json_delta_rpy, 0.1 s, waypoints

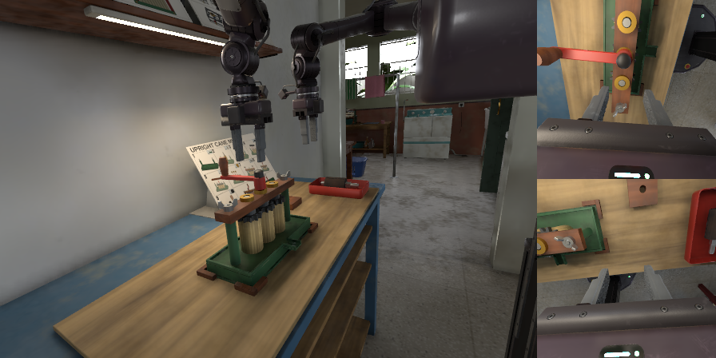R 429 -227 273, -2 0 -100, -6 -100 0, 50. L 467 50 272, 0 0 -100, -100 3 0, 50. Base. Camera 119 543 376, 51 -82 -26, -86 -50 -8

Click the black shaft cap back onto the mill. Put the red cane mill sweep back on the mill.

{"right": {"position": {"x": 1.0, "y": 0.9, "z": 0.1}, "rotation": {"roll": -0.1, "pitch": -0.3, "yaw": 0.0}}, "left": {"position": {"x": -12.6, "y": 75.4, "z": 5.3}, "rotation": {"roll": -0.1, "pitch": 0.3, "yaw": -0.3}}, "base": {"forward": -0.4, "left": 0.5, "turn_left": 0.0}}
